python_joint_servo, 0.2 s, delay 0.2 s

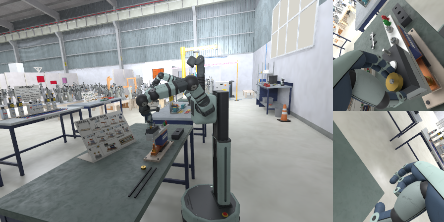R joints 158 53 44 87 75 -13 -52, 510 -408 313, 0 0 -100, 98 -20 0, 26, tips 13 13 91, 13 66 91, 5 37 62, -8 34 55. L joints 151 39 2 79 7 -82 -118, 467 359 225, 1 1 -100, 11 99 1, 36, tips 13 -15 104, 19 -63 105, 5 -64 105, -8 -34 54. Torso joints 720. Base. Camera 392 1399 518, -3 -98 -19, -100 5 -6
right.servo_j([2.765, 0.932, 0.769, 1.524, 1.305, -0.227, -0.912])
right.gripper.move(0.026)
right.move_thumb(0.013, 0.013, 0.091)
right.move_index(0.013, 0.066, 0.091)
right.move_middle(0.005, 0.037, 0.062)
right.move_ring(-0.008, 0.034, 0.055)
left.servo_j([2.642, 0.686, 0.036, 1.371, 0.127, -1.433, -2.067])
left.gripper.move(0.036)
left.move_thumb(0.013, -0.015, 0.104)
left.move_index(0.019, -0.063, 0.105)
left.move_middle(0.005, -0.064, 0.105)
left.move_ring(-0.008, -0.034, 0.054)
torso.move(0.720)
base.move(0.000, 0.000, 0.000)

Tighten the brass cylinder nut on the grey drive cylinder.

right.servo_j([2.761, 0.929, 0.769, 1.520, 1.302, -0.228, -0.913])
right.move_thumb(0.013, 0.012, 0.091)
right.move_ring(-0.008, 0.034, 0.056)
left.servo_j([2.906, 0.880, 0.082, 1.647, 0.436, -0.939, -1.681])
left.move_index(0.019, -0.064, 0.105)
left.move_middle(0.005, -0.063, 0.105)
left.move_ring(-0.008, -0.034, 0.055)
